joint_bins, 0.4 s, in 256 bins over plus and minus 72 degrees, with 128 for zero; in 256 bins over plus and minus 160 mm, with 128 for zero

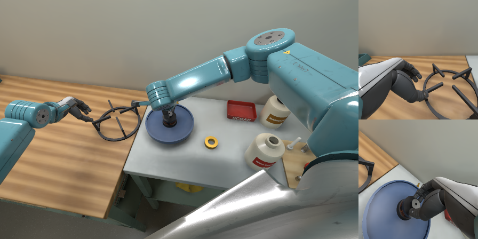R joints 84 31 -109 98 44 -85 122, 506 -201 96, -1 1 -100, 73 -68 -1, 26, tips 15 26 124, 24 67 125, 6 67 125. L joints 55 19 -53 67 42 -49 48, 634 87 113, 2 -42 -91, -100 -4 0, 37, tips 15 -21 124, 21 -72 125, 4 -73 125. Torso joints 398. Base. Head -28 52. Camera 107 -35 607, 54 -29 -79, -47 -88 0

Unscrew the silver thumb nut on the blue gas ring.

118 105 148 81 156 94 175 64 128 130 128 128 127 128 128 128 129 128 128 128 128 128 128 128 96 128 128 128 128 128 128 128 128 128 127 128 128 128 128 128
